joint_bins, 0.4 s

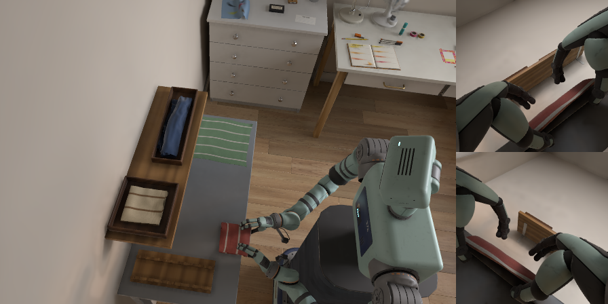R joints 7 20 -46 94 -105 -43 145, 451 -46 809, 85 34 -40, 40 6 91, 56, tips 13 5 104, 18 74 105, 3 74 105. L joints 13 23 -53 92 -97 -49 146, 454 35 805, 84 -38 -40, -40 8 -91, 56, tips 13 -5 105, 18 -73 106, 3 -73 106. Torso joints 245. Base. Camera 515 457 2111, 3 -55 -83, -99 -11 4

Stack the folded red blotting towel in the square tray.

130 128 130 130 131 132 123 177 128 128 128 128 128 128 128 128 128 130 128 131 131 131 132 123 175 128 128 128 128 128 128 128 128 128 128 128 128 128
